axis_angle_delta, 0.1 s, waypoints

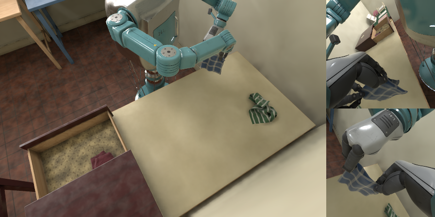R 457 72 257, 0 -1 -100, 0 100 -1, 0, tips 15 35 125, 19 49 125, 4 50 125. L 358 71 258, -1 0 -100, 0 100 0, 0, tips 15 -36 124, 22 -50 125, 4 -52 124. Base. Camera 635 -672 1005, -30 36 -89, 81 59 -3

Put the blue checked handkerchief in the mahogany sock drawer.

right position: 0.0 -0.2 0.0; rotation: 0.86 -0.51 -0.03 0.1; thumb: 0.2 2.0 -0.7; index: 0.0 -1.2 -0.5; middle: 0.0 -0.6 -0.3
left position: -0.1 -0.2 0.0; rotation: 0.98 0.20 0.08 0.2; thumb: 0.2 -1.5 -0.5; index: -0.1 1.0 -0.4; middle: 0.1 0.3 -0.2
base: -0.2 -0.8 -0.4
